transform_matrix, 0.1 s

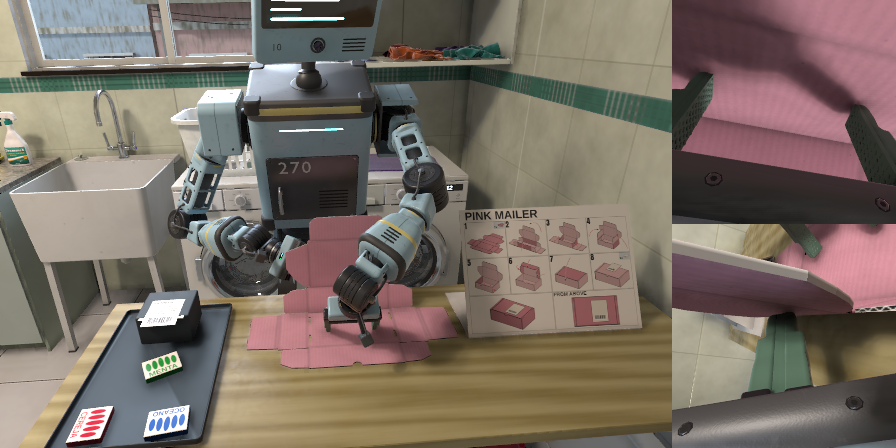R 335 0 872, 52 82 -25, 35 -47 -81, 0. L 459 73 798, -53 1 -85, -1 -100 0, 100. Base. Camera 1301 -11 1440, -91 6 -40, 7 100 -2
right matrix: 0.780 0.347 0.521 0.335 -0.334 -0.473 0.815 0.000 0.530 -0.810 -0.252 0.872; gripper: 0.000
left matrix: 0.847 -0.014 -0.532 0.459 -0.012 -1.000 0.008 0.073 -0.532 -0.001 -0.847 0.798; gripper: 0.100
base: 0.000 0.000 0.000

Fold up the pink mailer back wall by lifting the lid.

right matrix: 0.764 0.274 0.585 0.364 -0.263 -0.695 0.669 0.015 0.590 -0.665 -0.459 0.851
left matrix: 0.847 -0.016 -0.532 0.456 -0.010 -1.000 0.014 0.074 -0.532 -0.006 -0.847 0.787
